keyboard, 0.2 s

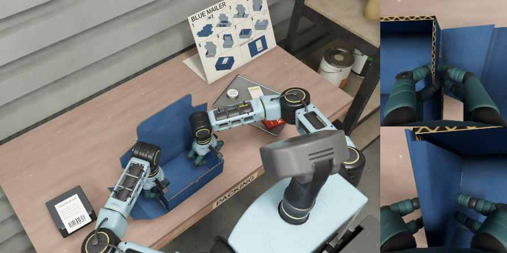R 63 1178 814, 13 99 11, -75 17 -63, 32, tips 19 -23 109, 19 25 110, -19 26 110, -19 -24 109. L -124 1158 654, 1 100 -1, -79 1 -62, 0, tips 20 -6 124, 19 -19 130, -19 -8 127, -19 6 127. Base. Camera 1193, 0 78 63, 100 0 0

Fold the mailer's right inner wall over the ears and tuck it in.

R> x4 thumb 0 3 0 ring 0 2 0
